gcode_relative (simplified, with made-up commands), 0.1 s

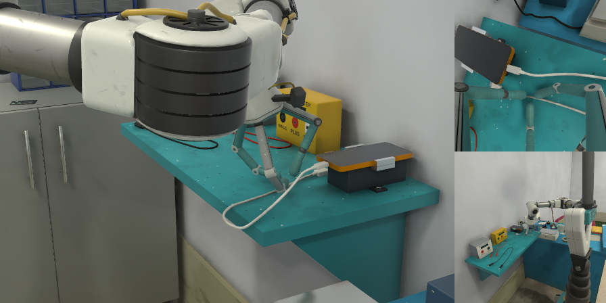R 574 -138 -4, 37 2 -93, -93 -5 -37, 18, tips 0 -15 168, 13 8 168, -13 8 168. Camera 190 -1012 375, 29 91 -31, 95 -31 -1

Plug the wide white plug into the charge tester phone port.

G91 G1 X0.0 Y0.7 Z-5.3 A0.0 B0.0 C0.0 S18.2
